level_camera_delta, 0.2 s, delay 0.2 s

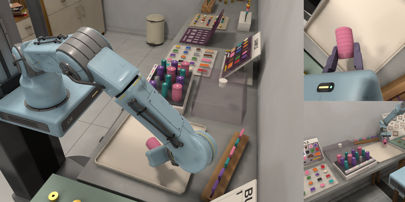R 35 562 497, -34 68 65, 87 -2 48, 37. Camera 633, 0 61 79, 100 0 0

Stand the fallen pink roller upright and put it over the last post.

R498477512479495475463
